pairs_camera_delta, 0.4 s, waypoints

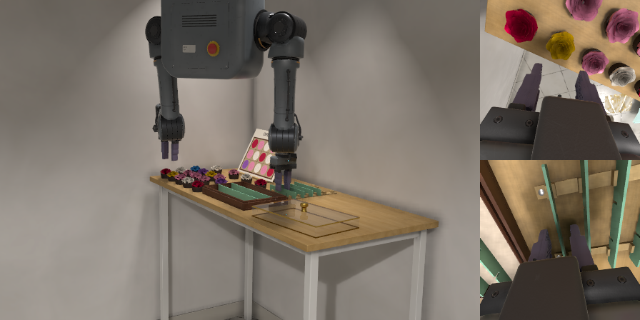R 166 105 2326, -1 99 16, 86 -7 51, 30. L -301 -13 2565, -2 99 16, 73 12 -67, 50. Base. Camera 1299, 1 -99 -16

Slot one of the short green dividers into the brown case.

R: position x=-1 y=+7 z=+0 rotation rx=+0.1 ry=+0.0 rz=+0.0 grip=-12 | L: position x=+0 y=+0 z=+0 | base forward=+0 left=+0 turn_left=+0.0
